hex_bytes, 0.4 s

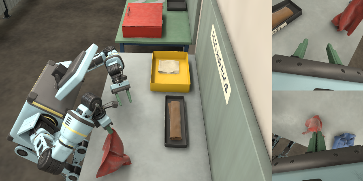R -151 990 852, 30 96 3, 54 -14 -83, 2. L -91 1099 1166, 32 65 -69, -91 -1 -42, 54. Base. Camera 1276, -2 65 76, 100 3 0

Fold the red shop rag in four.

ABB8305BA75B93A867F36800800800800800800829800800800
